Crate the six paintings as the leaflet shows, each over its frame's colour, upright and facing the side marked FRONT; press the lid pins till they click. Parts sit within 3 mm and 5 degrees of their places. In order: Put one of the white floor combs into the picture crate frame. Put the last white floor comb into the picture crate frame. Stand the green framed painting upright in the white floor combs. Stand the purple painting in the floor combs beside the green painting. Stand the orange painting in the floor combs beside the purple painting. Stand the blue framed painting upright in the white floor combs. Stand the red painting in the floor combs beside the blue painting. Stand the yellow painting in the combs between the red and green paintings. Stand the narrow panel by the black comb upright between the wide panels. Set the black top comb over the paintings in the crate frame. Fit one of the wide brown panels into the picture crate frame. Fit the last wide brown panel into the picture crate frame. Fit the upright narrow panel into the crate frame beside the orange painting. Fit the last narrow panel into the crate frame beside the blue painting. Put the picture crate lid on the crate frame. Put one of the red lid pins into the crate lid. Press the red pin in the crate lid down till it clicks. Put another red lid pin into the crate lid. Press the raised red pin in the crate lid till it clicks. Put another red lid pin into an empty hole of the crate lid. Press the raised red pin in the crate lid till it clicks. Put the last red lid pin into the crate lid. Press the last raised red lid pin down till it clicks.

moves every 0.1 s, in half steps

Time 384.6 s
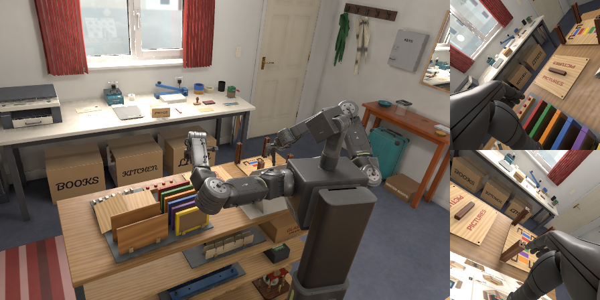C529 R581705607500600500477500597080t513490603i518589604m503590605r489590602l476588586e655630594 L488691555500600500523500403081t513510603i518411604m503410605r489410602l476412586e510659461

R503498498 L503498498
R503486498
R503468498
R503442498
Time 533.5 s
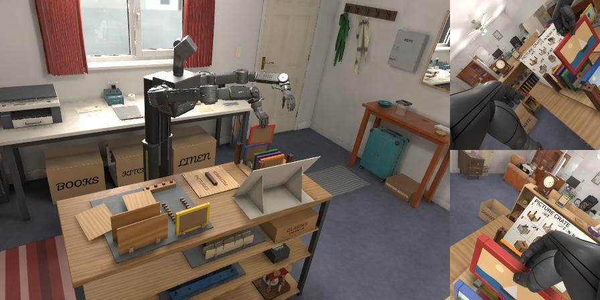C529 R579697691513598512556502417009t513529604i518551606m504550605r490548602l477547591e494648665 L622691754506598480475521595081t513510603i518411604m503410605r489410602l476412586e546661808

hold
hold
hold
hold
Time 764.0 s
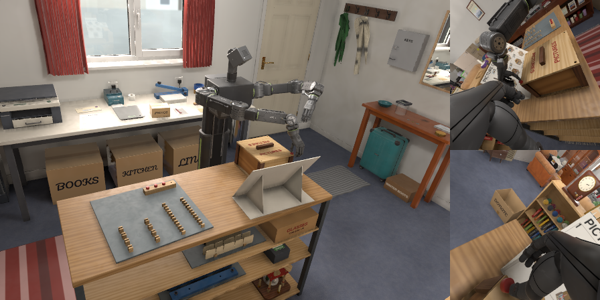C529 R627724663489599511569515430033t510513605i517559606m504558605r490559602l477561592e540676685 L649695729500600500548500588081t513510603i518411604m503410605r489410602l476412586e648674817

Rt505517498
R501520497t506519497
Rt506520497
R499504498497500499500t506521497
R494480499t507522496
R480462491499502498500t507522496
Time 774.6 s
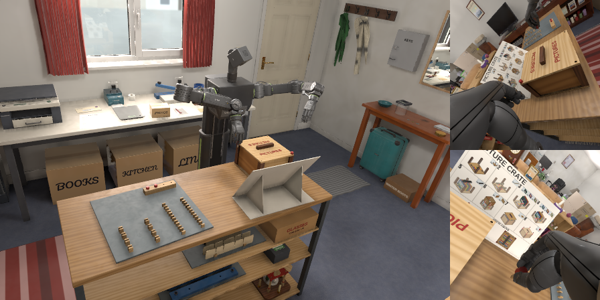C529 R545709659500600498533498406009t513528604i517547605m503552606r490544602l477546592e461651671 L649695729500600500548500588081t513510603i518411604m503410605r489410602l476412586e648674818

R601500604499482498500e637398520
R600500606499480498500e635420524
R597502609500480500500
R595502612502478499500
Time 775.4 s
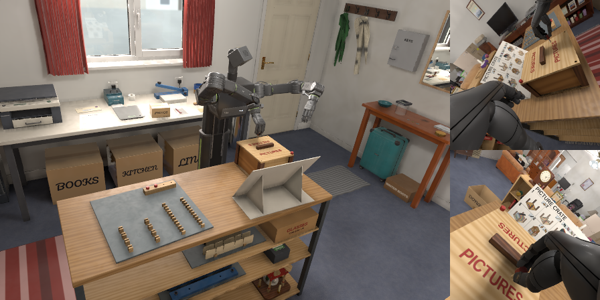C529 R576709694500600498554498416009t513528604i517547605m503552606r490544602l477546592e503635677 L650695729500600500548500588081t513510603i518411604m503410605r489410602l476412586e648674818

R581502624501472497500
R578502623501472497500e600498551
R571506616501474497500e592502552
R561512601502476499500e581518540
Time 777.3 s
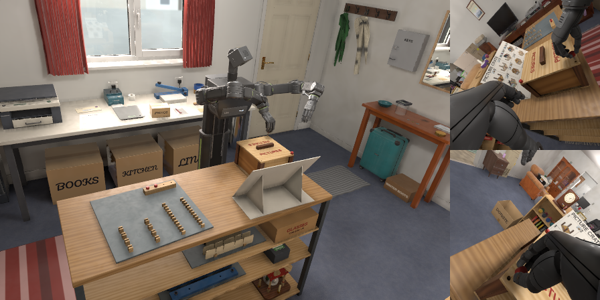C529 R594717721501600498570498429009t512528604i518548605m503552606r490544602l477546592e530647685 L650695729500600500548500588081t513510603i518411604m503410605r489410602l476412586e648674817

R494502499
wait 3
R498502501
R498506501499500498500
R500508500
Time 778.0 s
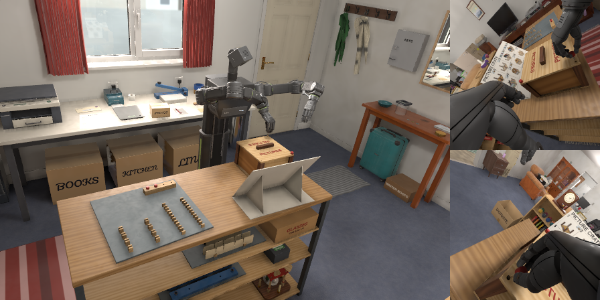C529 R594717721501600498570498429009t512528604i518548605m503552606r490544602l477546592e530647685 L650695729500600500548500588081t513510603i518411604m503410605r489410602l476412586e648674817

R500512500
R500514500
R498514501e504514495
R498514501e505522492
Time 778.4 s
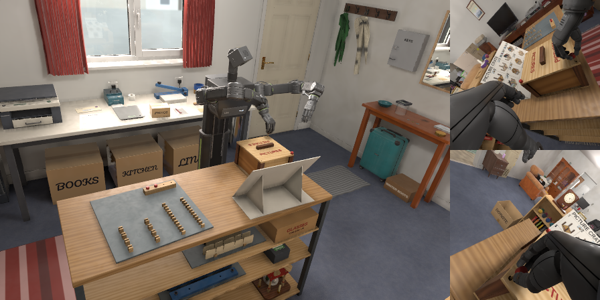C529 R594719721502600498570497429009t512528604i518548605m503551606r490544602l477546592e531648685 L650695729500600500548500588081t513510603i518411604m503410605r489410602l476412586e648674817

R497516502e505528490
R497520499t500512496i499495498m501493497e503526491
R497522499t500514496i499494498e506522494
R497500499t500515495e498490504
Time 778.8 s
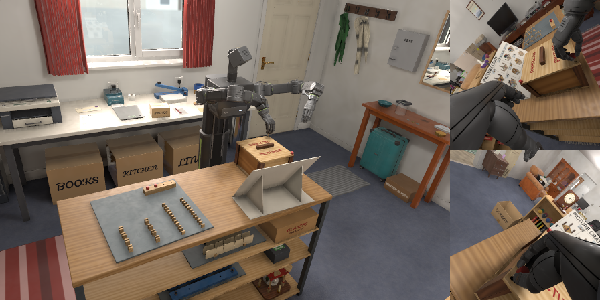C529 R595720721502600498570497429008t513528604i517547605m503550604r490544602l477546592e532652683 L649695729500600500548500588081t513510603i518411604m503410605r489410602l476412586e648674817

Ri500495499
Ri500496499
Rt499514495i500495498
hold
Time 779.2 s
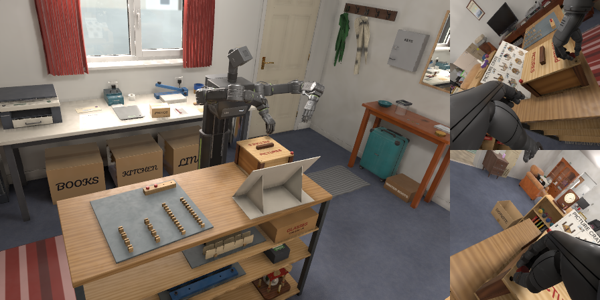C529 R595720721502600498570497429008t513528604i517547605m503552605r490544602l477546592e531650684 L650695729500600500548500588081t513510603i518411604m503410605r489410602l476412586e648674817

hold
R497496502t499509497i500497499m501493497
R498494504
R496490505
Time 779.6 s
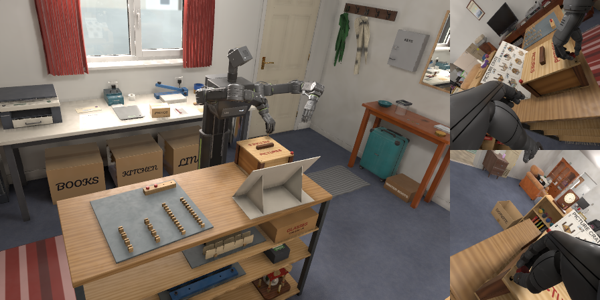C529 R595719721502600498570497429009t512528604i518547605m504552606r490544602l477546592e531650684 L650695729500600500548500588081t513510603i518411604m503410605r489410602l476412586e648674817

R496490505
R496494505
hold
R497500502t501511497
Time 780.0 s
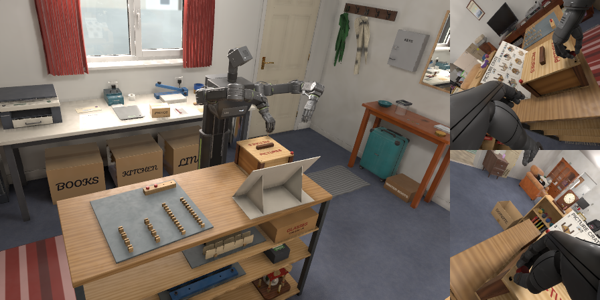C529 R594718722502600498570497429009t512528604i518547605m504552606r490544602l477546592e531649684 L650695729500600500548500588081t513510603i518411604m503410605r489410602l476412586e648674817

hold
Rm500492497
Ri499496499
Rt500512497
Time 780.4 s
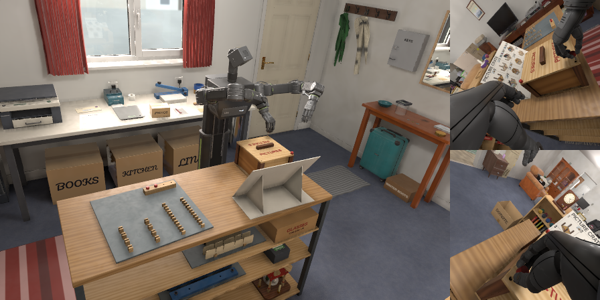C529 R594718722502600498570497429009t512528604i518547605m503552606r490544602l477546592e531649684 L650695729500600500548500588081t513510603i518411604m503410605r489410602l476412586e648674817

R498504501t500512496
R498508501i500496498
R498510501m501492496
R498512501
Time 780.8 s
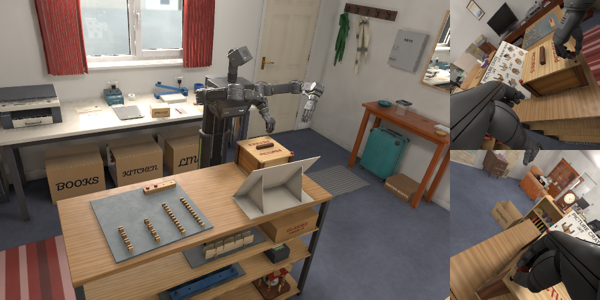C529 R595718722502600498570497429008t512528604i518547605m503552606r490544602l477546592e532649684 L650695729500600500548500588081t513510603i518411604m503410605r489410602l476412586e648674817

R498514501
R496516501
R496514501t501513496
R494514499500498500500t501514496i499495499
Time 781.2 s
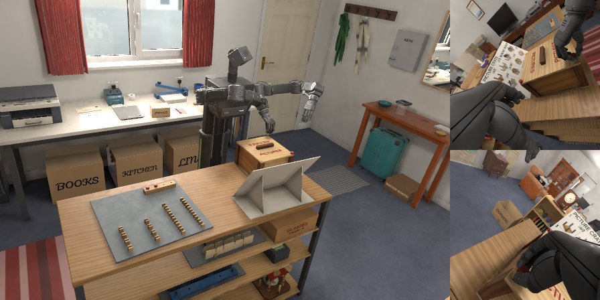C529 R595720722502600498570497429008t512528604i518547605m504552605r490544602l477546592e532650684 L650695729500600500548500588081t513510603i518411604m503410605r489410602l476412586e648674817

R496518498
R497502499500500500500
hold
hold
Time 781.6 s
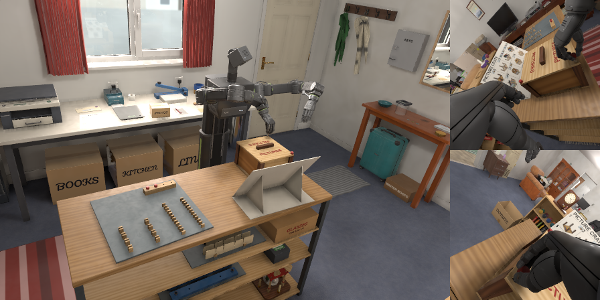C529 R595720722502600498570497429008t512528605i517547605m504552605r490544602l477546592e532651684 L649695729500600500548500588081t513510603i518411604m503410605r489410602l476412586e648674817

hold
R496502501
hold
hold
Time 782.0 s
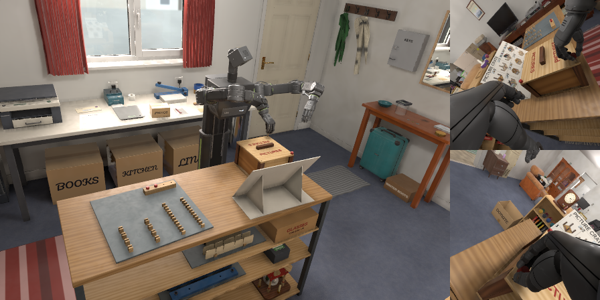C529 R595720722502600498570497429008t512529605i517547605m504552605r490544602l477546592e532651684 L650695729500600500548500588081t513510603i518411604m503410605r489410602l476412586e648674817

R497498499t500509497i500498499m500492497
R496494501
R496492501
R496490501
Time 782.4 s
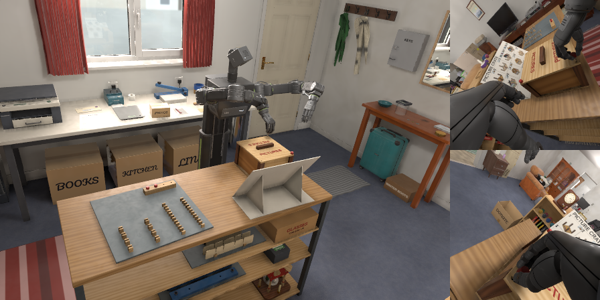C529 R594719721502600498570497429009t512528605i517547605m503552605r490544602l477546592e532650684 L650695729500600500548500588081t513510603i518411604m503410605r489410602l476412586e648674817

hold
hold
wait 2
R496502501
R494504499
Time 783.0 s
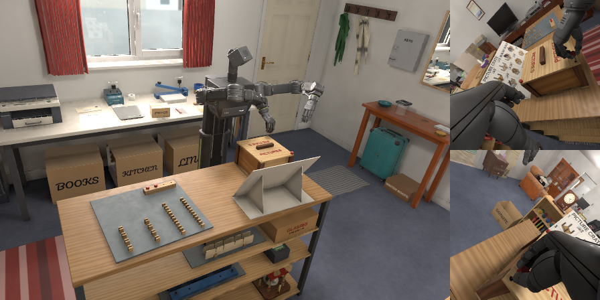C529 R594718721502600498570497429009t512528605i517547605m503552605r490544602l477546592e531650684 L650695729500600500548500588081t513510603i518411604m503410605r489410602l476412586e648674817

R493504497
R492506495
R492508495
R495510496
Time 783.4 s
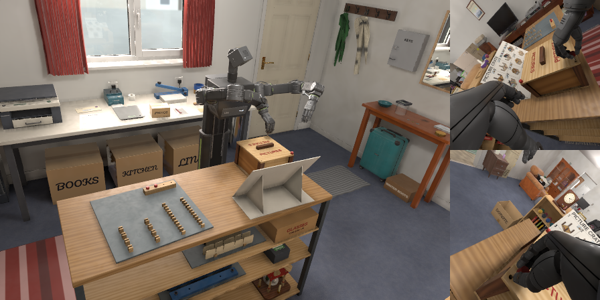C529 R594719721502600498570497429009t512528605i517547605m503552605r490544602l477546592e531650683 L650695729500600500548500588081t513510603i518411604m503410605r489410602l476412586e648674817

R496512498
R497512499
R498514501
R499514503
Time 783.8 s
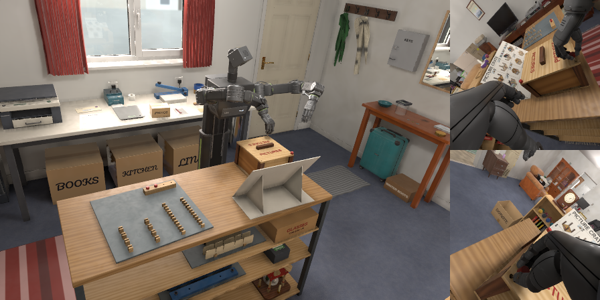C529 R594720721502600498570497429008t513528604i517547605m503552605r490544602l477546592e531651683 L650695729500600500548500588081t513510603i518411604m503410605r489410602l476412586e648674817

R499516503t500512496i500497499
R497502499t500514496i500496499
Rt500514495i500496498
hold
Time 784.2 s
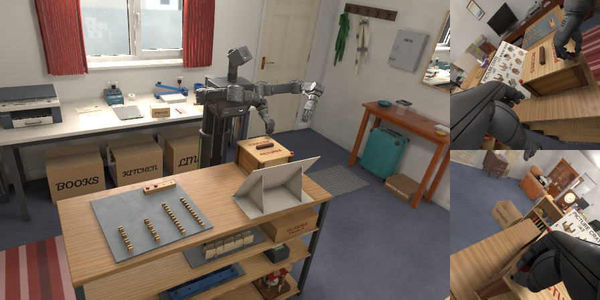C529 R594720721502600498570497429008t513529604i518547605m503552605r490544602l477546592e531651683 L650695729500600500548500588081t513510603i518411604m503410605r489410602l476412586e648674817

R496502501
hold
hold
R499498506
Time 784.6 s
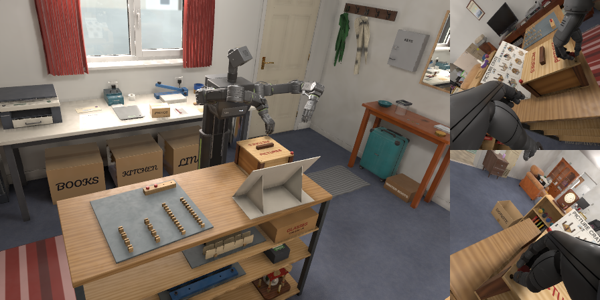C529 R594720721502600498570497429007t513529604i518547605m503552605r490544602l477546592e531651683 L650695729500600500548500588081t513510603i518411604m503410605r489410602l476412586e648674817

R500496507t499510497i499497499
R501492509t499508497i500498499m501492497
R501490509
hold
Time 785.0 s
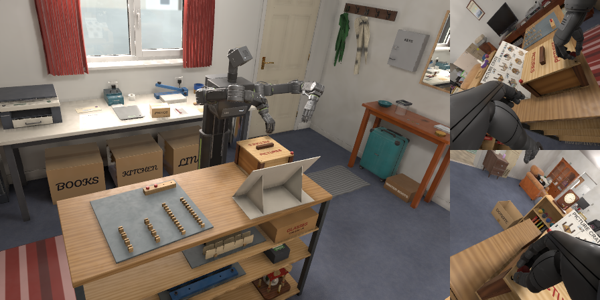C529 R594719722502600498570497429008t513529604i518547604m504552605r490544602l477546592e532651684 L650695729500600500548500588081t513510603i518411604m503410605r489410602l476412586e648674817

Ri499498500
R498500501
hold
hold
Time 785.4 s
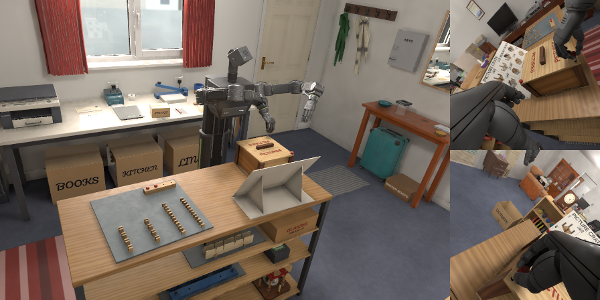C529 R595718722502600498570497429008t513528604i517547605m504552605r490544602l477546592e532650684 L650695729500600500548500588081t513510603i518411604m503410605r489410602l476412586e648674817

R497502499
R496504498
R498508497
R497510495
R499512496
